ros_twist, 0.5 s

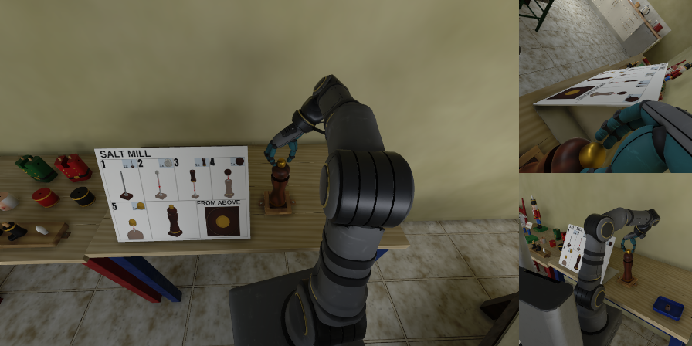R 426 -23 1020, 1 -1 -100, 6 100 -1, 33, tips 13 17 105, 20 62 106, 5 63 105. Base. Camera 16 140 1446, 65 -16 -74, -23 -97 0

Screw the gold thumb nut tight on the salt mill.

twist: {linear: {x: 0.000, y: 0.001, z: 0.001}, angular: {x: 0.00, y: 0.01, z: 0.46}}
gripper: {position: 0.017}
thumb: {thumb_x: -0.003, thumb_y: 0.017, thumb_z: 0.000}
index: {index_x: 0.000, index_y: -0.019, index_z: 0.000}
middle: {middle_x: 0.000, middle_y: -0.019, middle_z: 0.000}
cmd_vel: {linear: {x: 0.000, y: 0.000}, angular: {z: 0.000}}
